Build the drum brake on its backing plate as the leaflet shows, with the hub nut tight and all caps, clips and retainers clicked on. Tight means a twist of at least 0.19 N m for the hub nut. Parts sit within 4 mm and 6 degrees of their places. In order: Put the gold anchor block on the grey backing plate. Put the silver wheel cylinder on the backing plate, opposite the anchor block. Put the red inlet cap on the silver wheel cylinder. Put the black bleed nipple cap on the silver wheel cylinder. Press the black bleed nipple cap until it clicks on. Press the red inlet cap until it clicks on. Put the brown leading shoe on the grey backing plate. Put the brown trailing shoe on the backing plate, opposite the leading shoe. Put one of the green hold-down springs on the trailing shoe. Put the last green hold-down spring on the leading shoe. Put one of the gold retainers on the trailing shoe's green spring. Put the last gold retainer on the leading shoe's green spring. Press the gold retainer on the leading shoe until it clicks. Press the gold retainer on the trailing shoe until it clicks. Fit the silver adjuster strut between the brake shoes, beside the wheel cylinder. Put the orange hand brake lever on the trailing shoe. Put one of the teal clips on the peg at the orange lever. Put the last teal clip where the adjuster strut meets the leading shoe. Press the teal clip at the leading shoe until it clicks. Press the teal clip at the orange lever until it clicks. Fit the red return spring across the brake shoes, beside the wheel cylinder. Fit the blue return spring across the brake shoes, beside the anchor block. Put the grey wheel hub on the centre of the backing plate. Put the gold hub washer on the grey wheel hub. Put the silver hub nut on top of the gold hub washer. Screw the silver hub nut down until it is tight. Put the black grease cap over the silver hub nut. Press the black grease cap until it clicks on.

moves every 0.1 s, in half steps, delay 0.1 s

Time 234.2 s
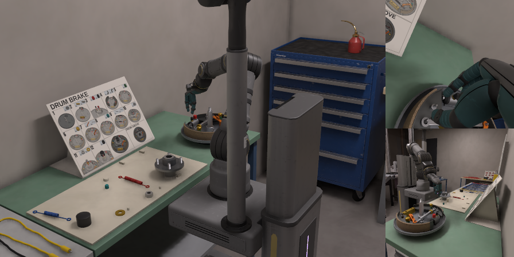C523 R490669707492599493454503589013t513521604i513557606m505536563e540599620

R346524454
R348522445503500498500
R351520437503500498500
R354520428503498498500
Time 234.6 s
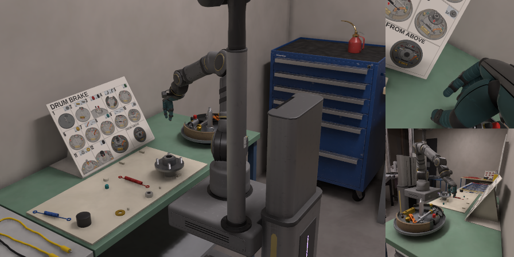C523 R467673700494600494454503589013t513521604i513557606m505536563e527598621

R361518420503498498500
R366518411e431498482
R370516403503500498500e434500480
R377516395
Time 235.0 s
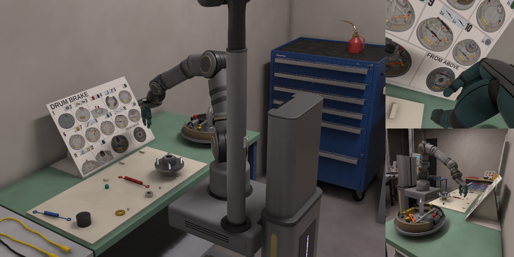C523 R446676688495600495454502589013t513521604i513557606m505536563e516597619

R384516387503500498500
R392516381
R400516375503500498500
R408516369
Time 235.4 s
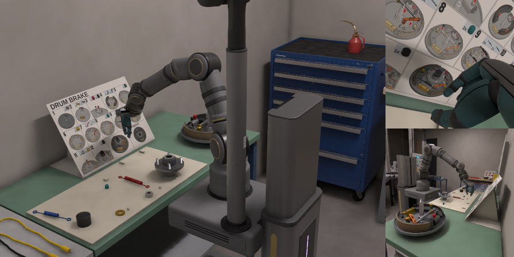C523 R429678672496600496454502589013t513521604i513557606m505536563e506597615

R416518363
R425518359502500499500
R434518354503500498500
R449518350e463504465
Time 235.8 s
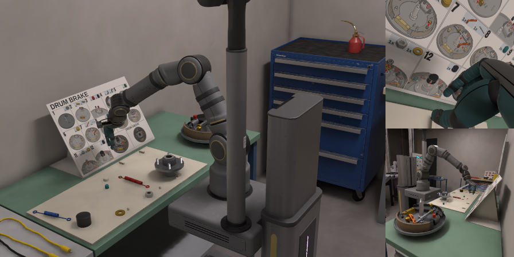C523 R416681651497600497454501589013t513521604i513557606m505536563e499598610

R463518347502498496500
R495518348
R525520355502498496500
R545528375
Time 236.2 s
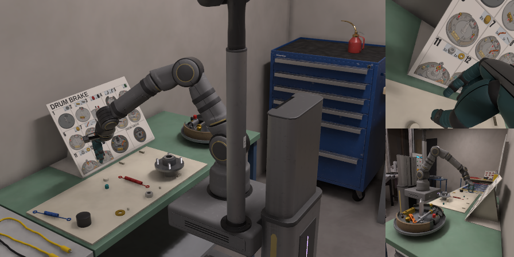C523 R411684628499600499453501588013t513521604i513557606m505536563e494598604

R550534404
R537530439
R521520469
hold
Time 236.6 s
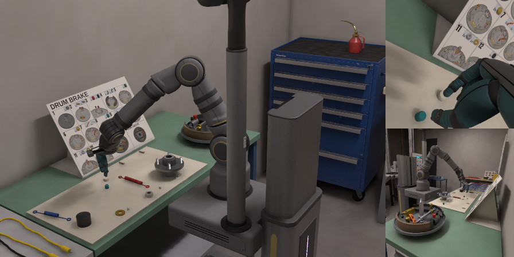C523 R417688614500600500453500588013t513521604i513557606m505536563e495595598

hold
R503500500
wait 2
R501520502
R502542503
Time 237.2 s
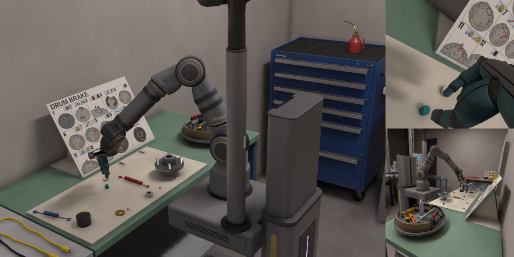C523 R418689613500600499453500588013t513521604i513557606m505536563e496595597

R502556503
R502556503
R501546502
R501538502
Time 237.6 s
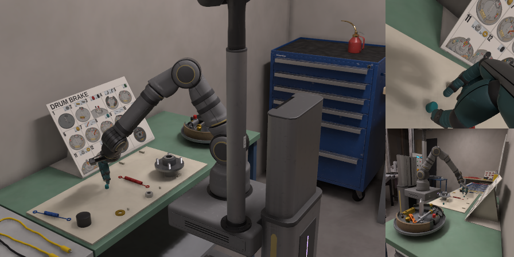C523 R418695613500600499453501588013t513521604i513557606m505536563e492597598

R501524502
R501514502
hold
hold
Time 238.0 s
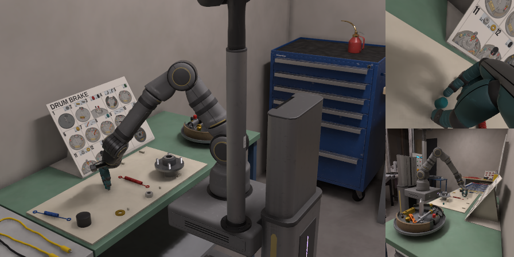C523 R418700613500600499453501588013t513521604i513557606m505536563e489599599

hold
hold
Ri499500500
hold
R501500504
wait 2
Ri500501499
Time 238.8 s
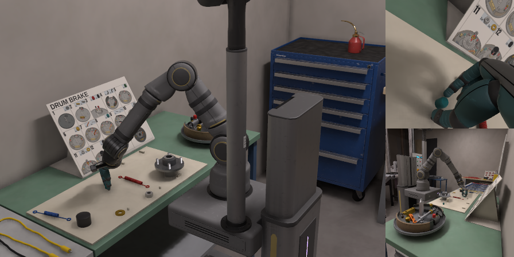C523 R418700613500600499453500588013t513521604i513557605m505536563e489599599

R501500502
Ri500501500
hold
Rt500504500i500497500
Ri500496500
Ri500495500
Rt500503500i500496500
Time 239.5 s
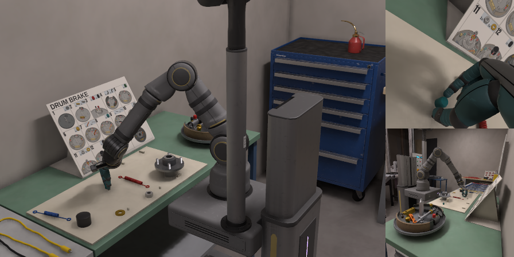C523 R418701613500600499453500588009t513524604i513555605m505537563e489599599

Rt500503500i501495500
Ri501495500
Rt500503500i501495500
Rt500503500i500496500
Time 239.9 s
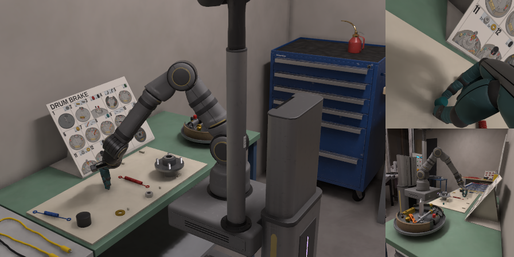C523 R418700613500600499453500588005t513527604i513552606m505537563e489599599

Rt500502499i500496498m500500499
Rt500505498i501493497m500500497
hold
Rt500505499i500496499m500500497
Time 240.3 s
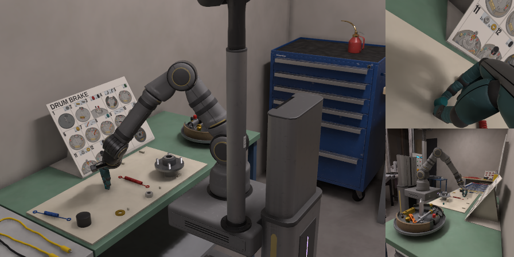C523 R418701613500600499453500588003t513527604i513549605m505537561e489599599

Ri500497500m500500497
hold
Rm500500498
hold
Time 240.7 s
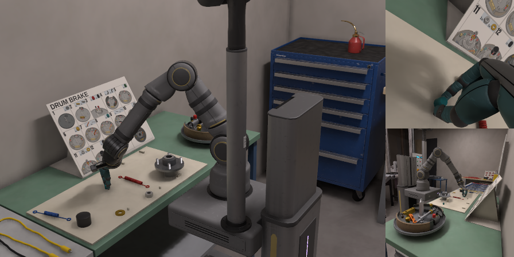C523 R418700613500600499453500588003t513527604i513550605m505537558e489599599

hold
R494472509
R487448523
R468438557
R454444591
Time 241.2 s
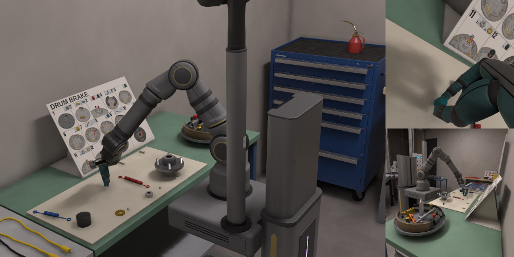C523 R417697615500600499453500588003t513527604i513550606m505537557e491598599

R455456625
R471466643e502516552
R501470653e516508551
R527472653e529502548
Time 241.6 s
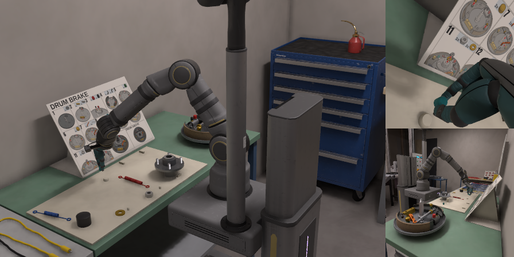C523 R411690632500600499453501588003t513528604i513550606m505537557e491599604

R548474652
R562476647
R572476644
R581478639
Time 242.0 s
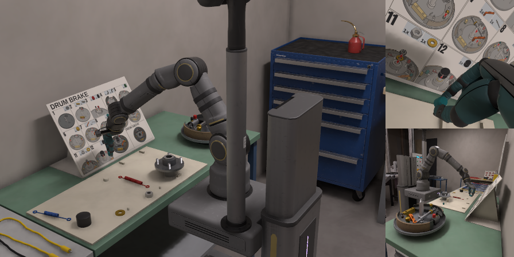C523 R418686654500600499453501588003t513528604i513550606m505537557e496600611

R590478635501502502500
R597478630
R603478622
R611478616
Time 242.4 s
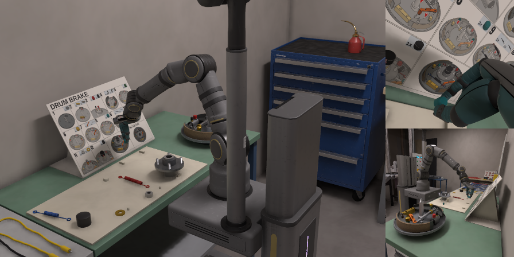C523 R431683674500600500453500588003t513528604i513550606m505537557e503599615

R618478609t501505499i501495499e567498529
R625476604t501507498i501494498m500500499
R630476594i501493498m500500498
R634476586t501505499i501495498
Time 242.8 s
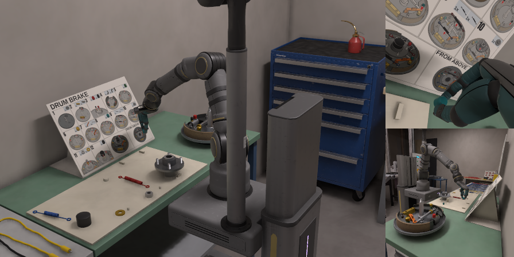C523 R448680691500600500454500589003t513528604i513550606m505537557e512598619

R638474578t500504499m500500499
R642472570m500500501
R646470562t500505499i500496499
R648470558
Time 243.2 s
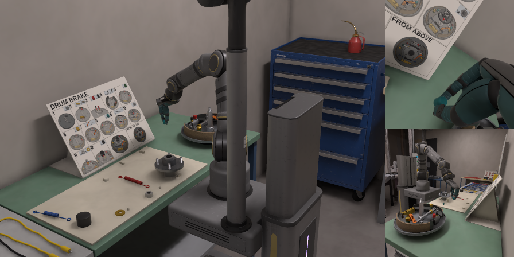C523 R469676702500600500454500589003t513528604i514550605m505537556e523598621

R643468562
R634468574e578528523
R622468593e568544543
R609472610e555562562
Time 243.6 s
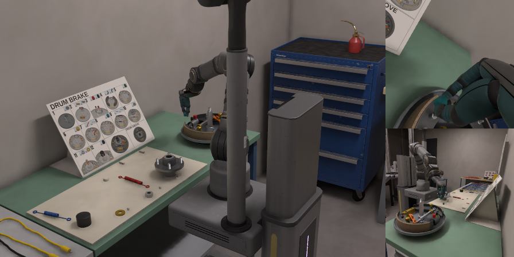C523 R490671712500600500454500589003t513528604i513550606m505537557e534599622

R602482621
R598496624500500500500
R594526620
R585552611t501505498i501494498
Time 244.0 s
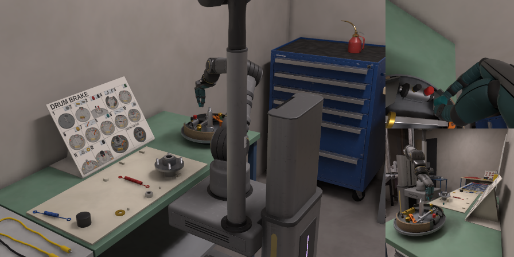C523 R505668730500600499453501588003t513528604i513550606m505537557e542609632

R570572592t500506498i501493498m500500499
R553576570t500507498i501492498
R533558543m500500498
Rt501507498
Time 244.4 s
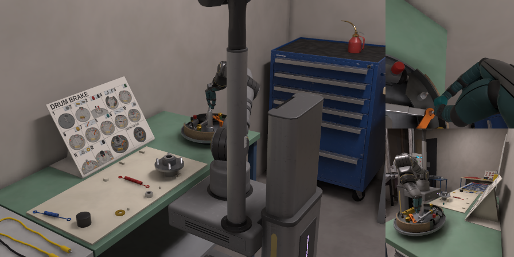C523 R516678743499600499453501588002t513528604i513550606m505537556e541626644

hold
Rt501505499i501495498
Rt501504499m500500501
Ri501496499
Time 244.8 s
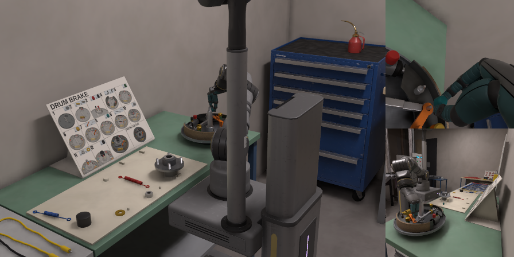C523 R518681745500600499453501589003t513528604i513549606m505537555e541630646

Rm500500502
hold
hold
R497498500
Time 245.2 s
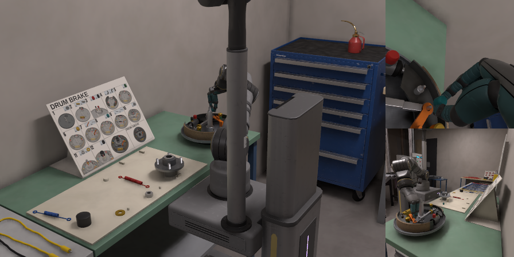C523 R518681745500600499454500589003t513528604i514550606m505537557e541630646

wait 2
R499504496
R501512494
R501518494500500497500
R500522497
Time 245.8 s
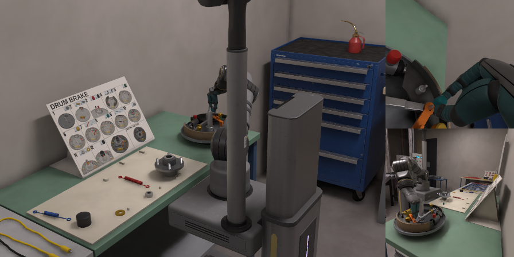C523 R518682745500600499454501589003t513528604i514550606m505537557e541630646

R499524498
R497524500
hold
hold
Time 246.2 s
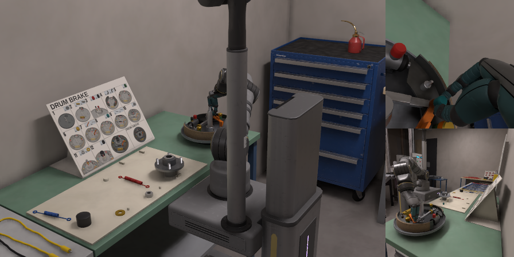C523 R518685745501600500454501589003t513528604i514550606m505537557e541630646

hold
hold
hold
hold
Rt501503499i500496499
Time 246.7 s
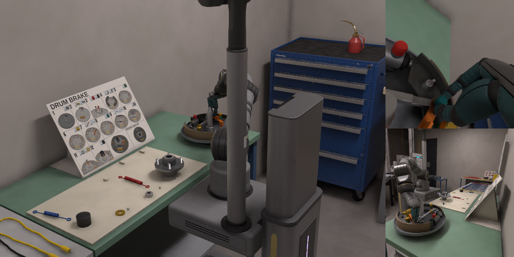C523 R518686745501600500454501589003t513528604i514550606m505537557e542631646

Rt500501500i500499500
Rt500499500i500501500
Rt500499500i500501500
Rt500498500i500502500
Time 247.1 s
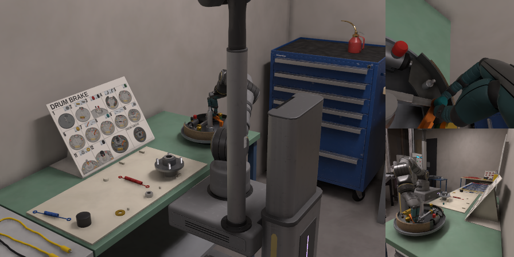C523 R518686745501600500454501589005t513527604i513551606m505537557e542631646

Rt500497500i500503500
R500500500t501496500i500505500
R500500500m500500501
Rt500499500m500500502
